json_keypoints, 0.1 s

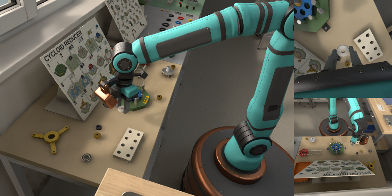R 651 190 827, 0 1 -100, -85 52 0, 34. Camera 461 851 1465, 11 -76 -64, -97 -23 10
{"arm": {"points": [650.5, 189.1, 946.5, 673.6, 176.5, 826.4, 627.8, 204.3, 826.6]}}

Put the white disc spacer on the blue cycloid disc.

{"arm": {"points": [652.2, 110.8, 954.3, 661.7, 108.5, 834.3, 642.3, 113.1, 834.3]}}
